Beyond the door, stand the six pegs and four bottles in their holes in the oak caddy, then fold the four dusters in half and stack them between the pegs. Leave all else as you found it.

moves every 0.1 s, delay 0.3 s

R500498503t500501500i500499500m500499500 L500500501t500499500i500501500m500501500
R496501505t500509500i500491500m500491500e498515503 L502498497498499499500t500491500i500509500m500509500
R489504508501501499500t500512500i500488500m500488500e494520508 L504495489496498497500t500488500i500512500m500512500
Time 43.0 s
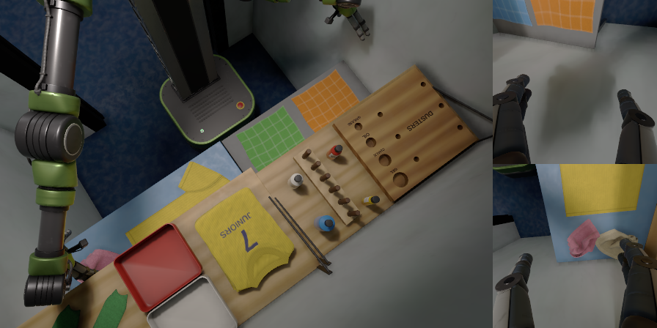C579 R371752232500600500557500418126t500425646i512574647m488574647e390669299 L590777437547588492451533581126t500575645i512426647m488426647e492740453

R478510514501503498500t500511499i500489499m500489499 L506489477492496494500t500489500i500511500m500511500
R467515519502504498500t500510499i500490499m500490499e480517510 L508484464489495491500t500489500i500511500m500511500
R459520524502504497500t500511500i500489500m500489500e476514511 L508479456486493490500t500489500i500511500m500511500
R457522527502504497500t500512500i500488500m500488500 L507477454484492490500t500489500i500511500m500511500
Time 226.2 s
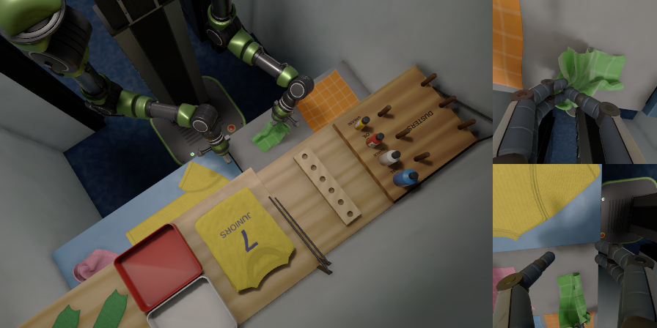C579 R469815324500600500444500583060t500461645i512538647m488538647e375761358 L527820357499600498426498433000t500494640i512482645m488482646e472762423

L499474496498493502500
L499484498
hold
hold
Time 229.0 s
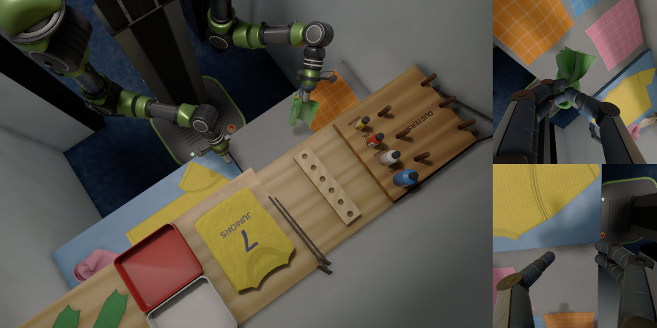C579 R469815324500600500444500583060t500461645i512538647m488538647e375761358 L547774363500595468489468406000t500494640i512482645m488482646e474762420

L530463517490483501500
L530462517490483500500
L530461516490485499500
L530460515490486499500
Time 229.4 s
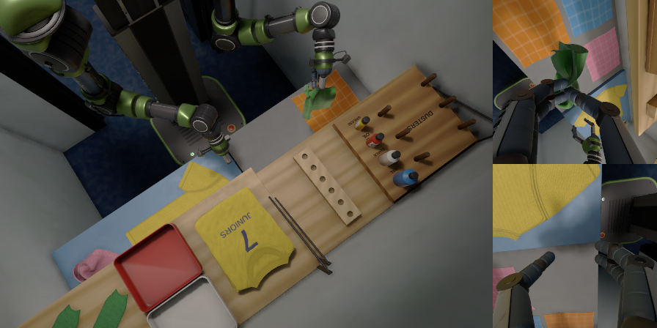C579 R469815324500600500444500583060t500461645i512538647m488538647e375761358 L557762369506591458508458410000t500494640i512482645m488482646e478762418

L530458515490488498500
L530457515489489497500
L530455515489490496500
L530454515489491496500
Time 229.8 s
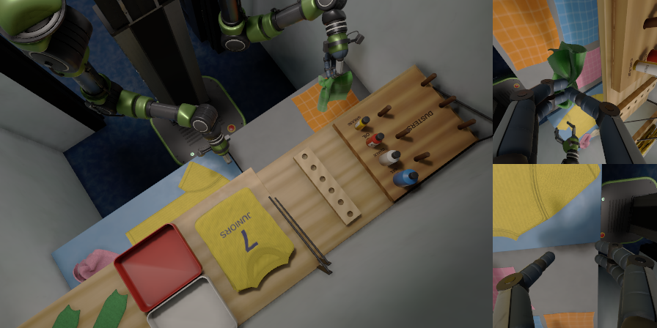C579 R469815324500600500444500583060t500461645i512538647m488538647e375761358 L568749373515585450522448418000t500494640i512482645m488483646e486762418

L530453515489491495500
L530454515489492495500
L530454514489492495500
L530454512490492496500
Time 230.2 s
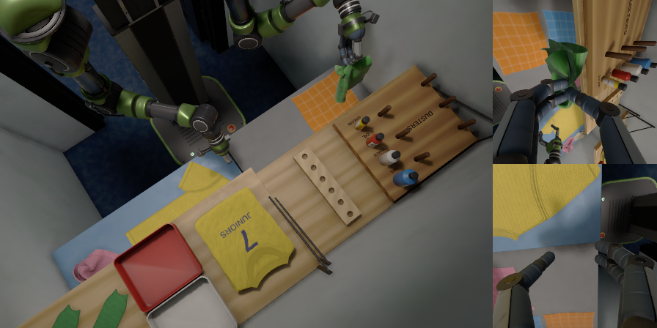C579 R469815324500600500444500583060t500461645i512538647m488538647e375761358 L579734378524578441528437428000t500494640i512482645m488483646e497760419

L530454508491492496500
L530455502492493497500
L530455495494493497500
L530456488496494498500
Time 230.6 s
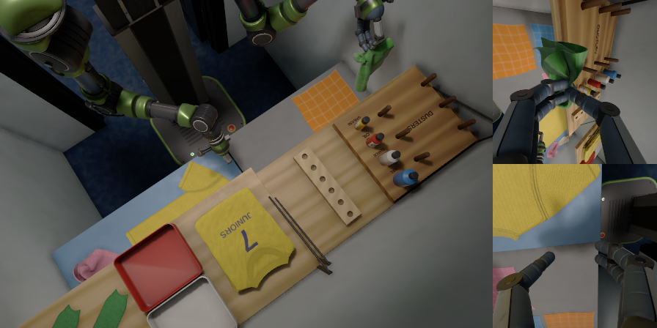C579 R469815324500600500444500583060t500461645i512538647m488538647e375761358 L589719382533569436531428438000t500494640i512482645m488483646e508757422

L530460480498495498500
L530464473499495499500
L530471468500496500500
L530476464501497500500
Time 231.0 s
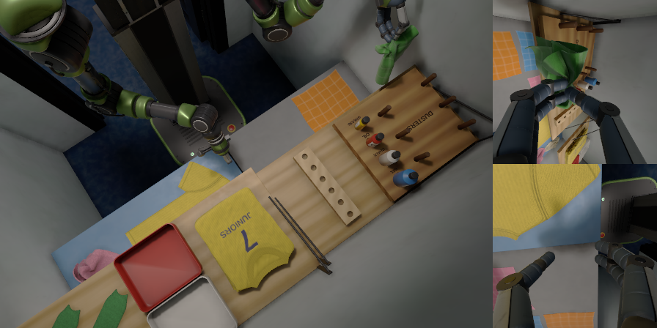C579 R469815324500600500444500583060t500461645i512538647m488538647e375761358 L600705379539565434533424444000t500494640i512482645m488483646e522752422

L530485461502498501500
L531492457503498501500
L531498455503499501500
L531501453503499501500
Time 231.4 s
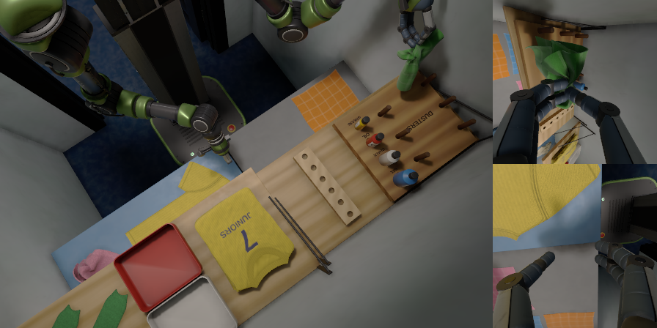C579 R469815324500600500444500583060t500461645i512538647m488538647e375761358 L611697368540566436536425445000t500494640i512482645m488483646e534745416

L531502452503500502500
L530502452503500502500
L531502452504500502500
L531503452
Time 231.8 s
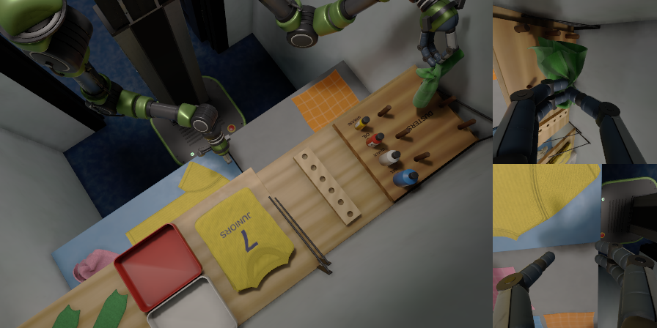C579 R469815324500600500444500583060t500461645i512538647m488538647e375761358 L622697353539569439538428442000t500494640i512482645m488483646e540739407

L531503452504499501500
L531503452503499502500
L531502453504499502500
L530502454503500502500
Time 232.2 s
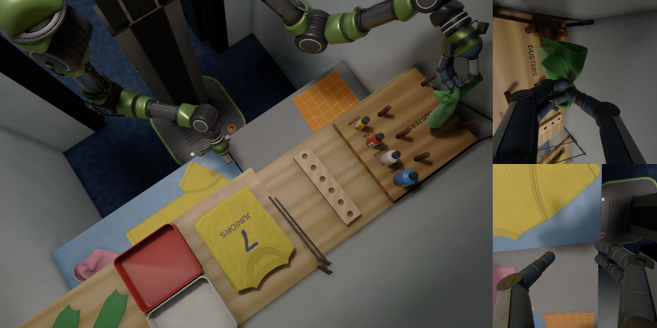C579 R469815324500600500444500583060t500461645i512538647m488538647e375761358 L633699337537572442539431439000t500494640i512482645m488483646e546731398

L526502460503500501500
L520502469
L511501482
hold
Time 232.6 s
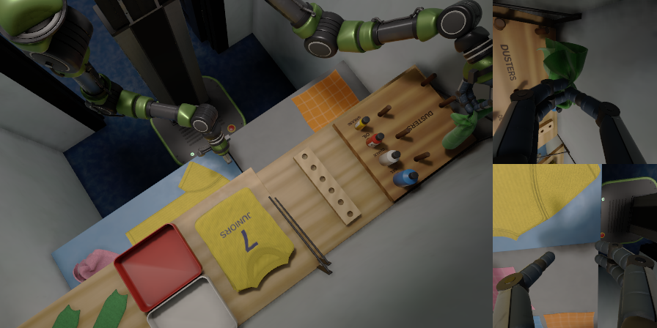C579 R469815324500600500444500583060t500461645i512538647m488538647e375761358 L644700322535576445542435436000t500494640i512482645m488483646e552720389

L500499498
hold
hold
hold
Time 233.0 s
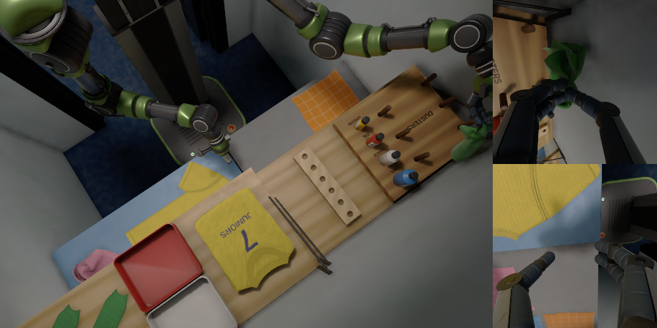C579 R469815324500600500444500583060t500461645i512538647m488538647e374761358 L647700317535576446542435436000t500494640i512482645m488483646e553717387

hold
hold
L497498501
hold
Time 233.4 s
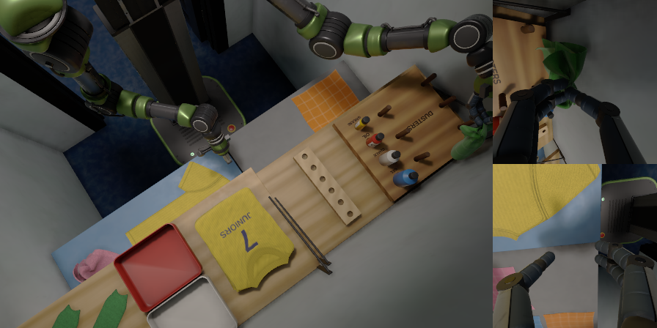C579 R469815324500600500444500583060t500461645i512538647m488538647e375761358 L647700317535576446542435436000t500494640i512482645m488483646e553716387

hold
L498498500
hold
hold
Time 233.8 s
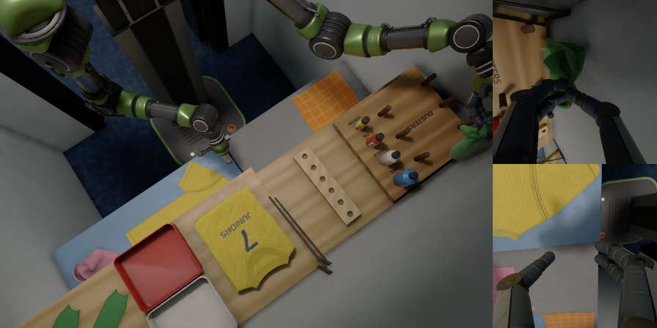C579 R469815324500600500444500583060t500461645i512538647m488538647e375761358 L647700317535576446542435436000t500494640i512482645m488483646e553717387

hold
hold
hold
hold
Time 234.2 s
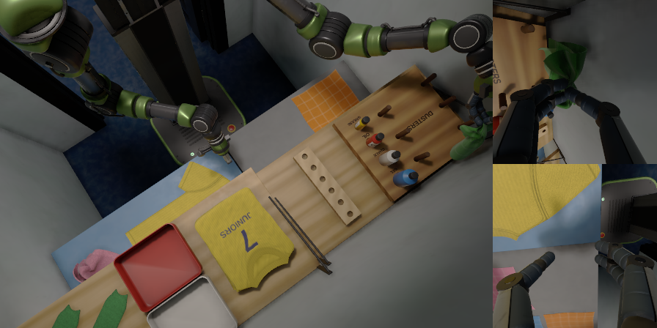C579 R469815324500600500444500583060t500461645i512538647m488538647e375761358 L647700317535576446542435436000t500494640i512482645m488483646e553717387

hold
hold
hold
hold
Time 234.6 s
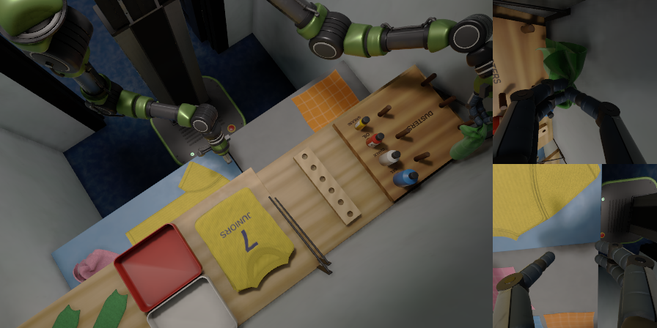C579 R469815324500600500444500583060t500461645i512538647m488538647e375761358 L647700317535576446542435436000t500494640i512482645m488483646e553717387

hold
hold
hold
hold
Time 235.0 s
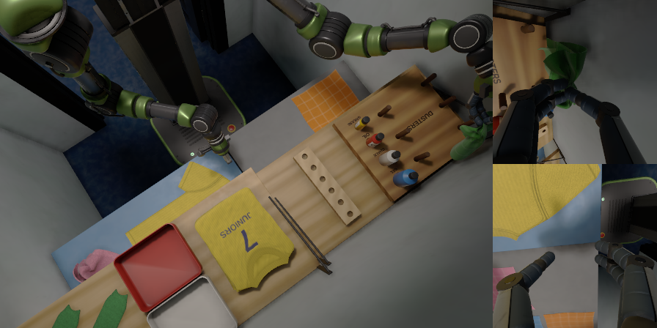C579 R469815324500600500444500583060t500461645i512538647m488538647e375761358 L647700317535576446542435436000t500494640i512482645m488483646e553717387

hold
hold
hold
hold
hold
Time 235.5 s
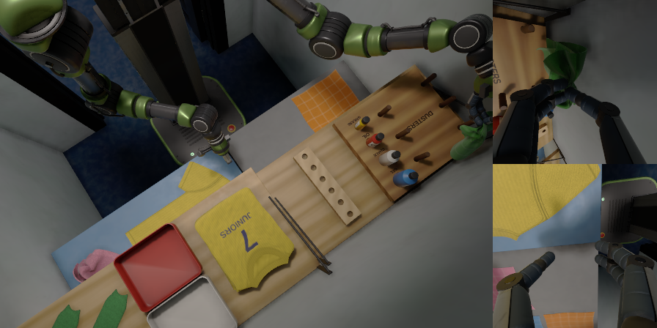C579 R469815324500600500444500583060t500461645i512538647m488538647e375761358 L647700317535576446542435436000t500494640i512482645m488483646e553717387

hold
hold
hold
L497499501501500500500
L495502502501500501500
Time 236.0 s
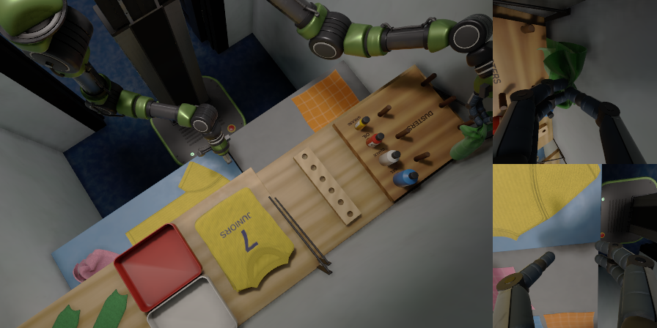C579 R469815324500600500444500583060t500461645i512538647m488538647e375761358 L647700317535576446542435436000t500494640i512482645m488483646e553717387

L491505504503500502500
L486511506504500503500
L483515509506500503500
L481518512506500504500
L482518514507500504500
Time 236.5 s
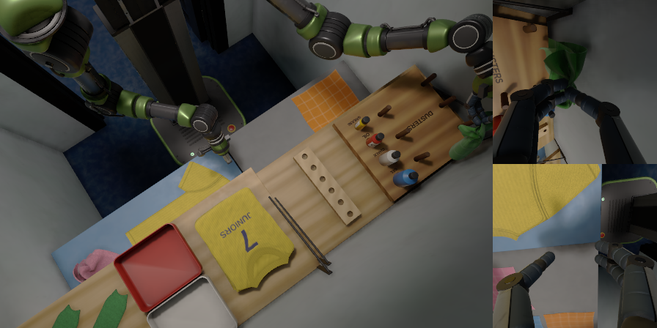C579 R469815324500600500444500583060t500461645i512538647m488538647e375761358 L646701318534578447542437435000t500494640i512482645m488483646e553718387

L484519516507500505500
L485520518508500505500
L486520519508500505500
L486520519508500505500
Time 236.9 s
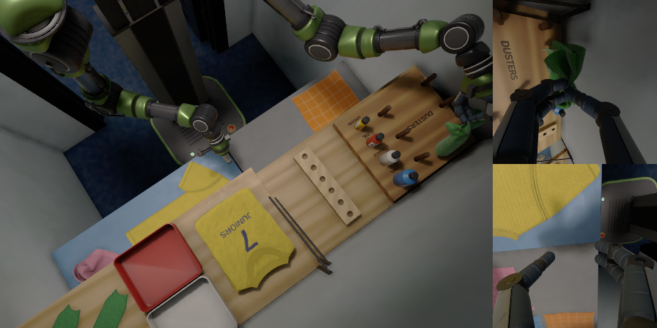C579 R469815324500600500444500583060t500461645i512538647m488538647e375761358 L640708321531583453545444431000t500494640i512482645m488483646e550722388

L487519519507500505500
L487519519507500505500
L487520519507500505500
L487519519508501505500
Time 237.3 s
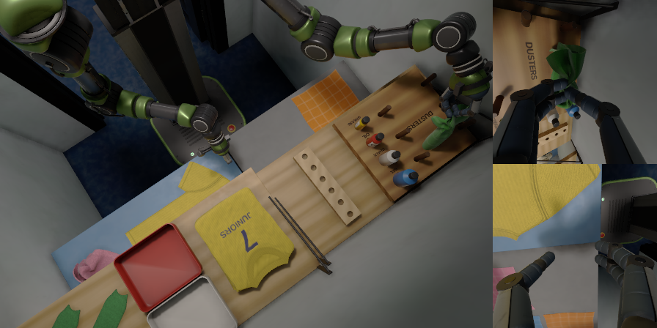C579 R469815324500600500444500583060t500461645i512538647m488538647e375761358 L636715327526588460548452426000t500494640i512482645m488483646e548725390

L487520519508501505500
L487520519508501504500
L487519519507500504500
L487519519507500504500
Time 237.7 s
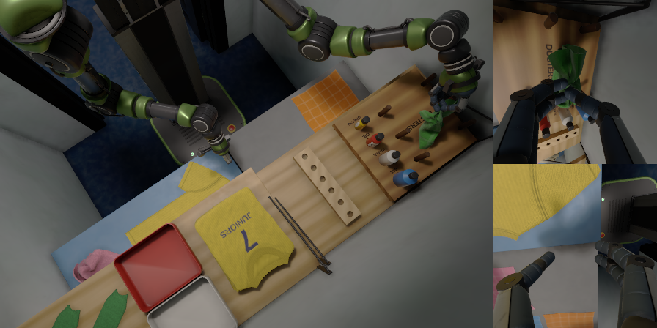C579 R469815324500600500444500583060t500461645i512538647m488538647e375761358 L632722334521592468550461422000t500494640i512482645m488483646e546728392

L487520519507500505500
L488520519507501504500
L488520519507501504500
L488520519507501504500
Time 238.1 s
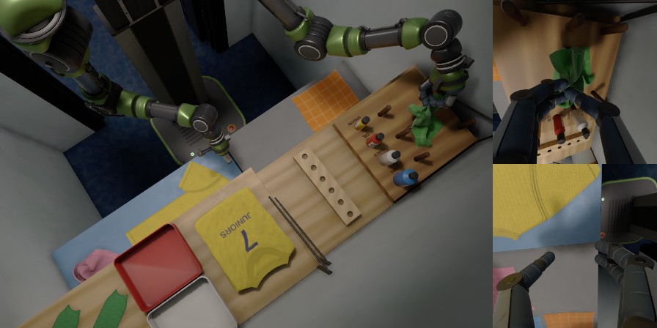C579 R469815324500600500444500583060t500461645i512538647m488538647e375761358 L628729340516595475551470420000t500494640i512482645m488483646e544731394

L489516516506500504500
L491513513505500503500
L494507508503500502500
hold
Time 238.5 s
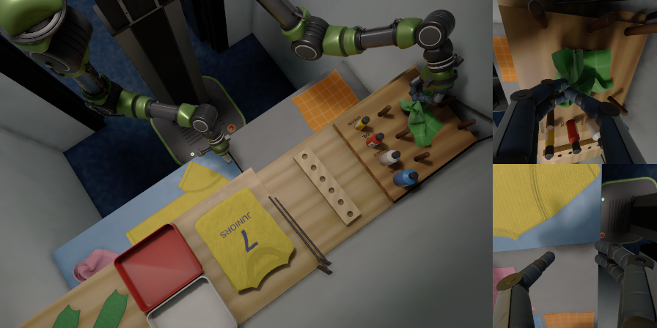C579 R469815324500600500444500583060t500461645i512538647m488538647e375761358 L624736346511598482552479417000t500494640i512482645m488483646e542734395

hold
hold
hold
hold
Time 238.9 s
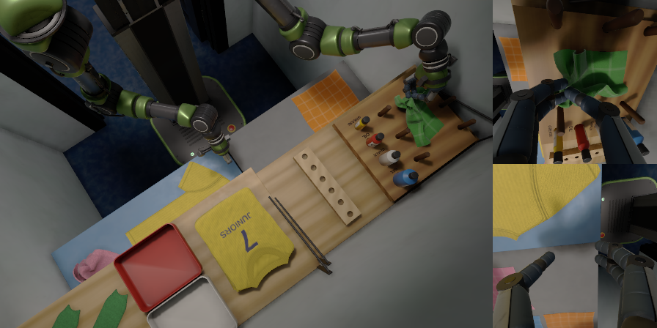C579 R469815324500600500444500583060t500461645i512538647m488538647e375761358 L623739349509599486552483416000t500494640i512482645m488483646e541735396

L501494497498500499500
L504488492497500498500
L509480485494500496500
L512474480492499495500
L514470477491499494500
L514468476490499494500
